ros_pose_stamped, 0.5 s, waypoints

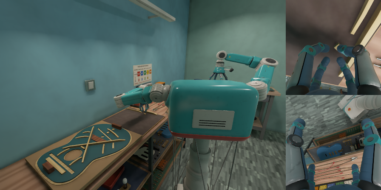R 372 -196 345, 0 0 -100, 0 100 0, 126, tips 0 -73 123, 72 0 123, 0 72 123, -72 0 123. L 393 420 61, -1 0 -100, 78 62 -1, 25, tips 0 19 123, 20 0 123, 0 -19 123, -19 0 123. Base. Camera -768 257 556, 95 14 -28, 14 -99 -2
right_pose: {position: {x: 0.3718, y: -0.1956, z: 0.3454}, orientation: {x: -0.001, y: -1.000, z: -0.001, w: 0.001}}
right_gripper: {position: 0.1261}
right_thumb: {thumb_x: 0.0000, thumb_y: -0.0726, thumb_z: 0.1232}
right_index: {index_x: 0.0724, index_y: 0.0000, index_z: 0.1233}
right_middle: {middle_x: 0.0000, middle_y: 0.0724, middle_z: 0.1233}
right_ring: {ring_x: -0.0724, ring_y: 0.0000, ring_z: 0.1233}
left_pose: {position: {x: 0.3930, y: 0.4198, z: 0.0614}, orientation: {x: -0.434, y: -0.901, z: 0.003, w: 0.004}}
left_gripper: {position: 0.0254}
left_thumb: {thumb_x: 0.0000, thumb_y: 0.0193, thumb_z: 0.1231}
left_index: {index_x: 0.0195, index_y: 0.0000, index_z: 0.1235}
left_middle: {middle_x: 0.0000, middle_y: -0.0195, middle_z: 0.1235}
left_ring: {ring_x: -0.0191, ring_y: 0.0000, ring_z: 0.1229}
base: {forward: 0.0000, left: 0.0000, turn_left: 0.000}

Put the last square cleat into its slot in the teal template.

right_pose: {position: {x: 0.3715, y: -0.1953, z: 0.3455}, orientation: {x: 0.000, y: -1.000, z: -0.001, w: 0.002}}
left_pose: {position: {x: 0.4042, y: 0.4143, z: 0.0598}, orientation: {x: -0.441, y: -0.897, z: 0.002, w: 0.001}}
left_gripper: {position: 0.0255}
left_thumb: {thumb_x: 0.0000, thumb_y: 0.0191, thumb_z: 0.1231}
left_index: {index_x: 0.0202, index_y: 0.0000, index_z: 0.1238}
left_middle: {middle_x: 0.0000, middle_y: -0.0201, middle_z: 0.1238}
left_ring: {ring_x: -0.0192, ring_y: 0.0000, ring_z: 0.1229}
base: {forward: 0.0002, left: 0.0000, turn_left: 0.000}
